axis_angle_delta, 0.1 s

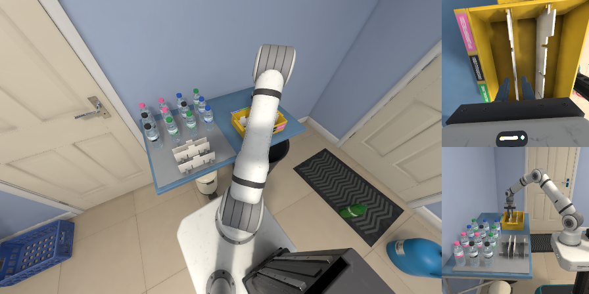R 499 -441 95, 1 0 -100, -100 7 -1, 24. Base. Camera -12 113 692, 52 -30 -80, -50 -86 0

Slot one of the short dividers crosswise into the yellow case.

position: -0.3 0.9 3.9; rotation: 0.73 0.68 0.02 0.1
